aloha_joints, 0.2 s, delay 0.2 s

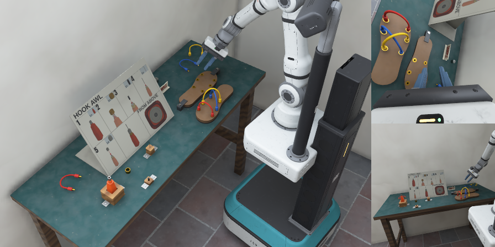R joints 3 8 132 60 37 6, 487 93 148, 30 50 -81, 75 39 53, 30. Torso joints 430. Base. Camera -571 1290 1486, 48 -49 -73, -73 -69 -2
[0.054, 0.144, 2.309, 1.048, 0.644, 0.097, 0.27, 0.430, 0.000, 0.000, 0.000]

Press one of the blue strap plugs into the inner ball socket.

[-0.031, 0.200, 2.267, 1.018, 0.330, -0.246, 0.27, 0.430, 0.000, 0.000, 0.000]
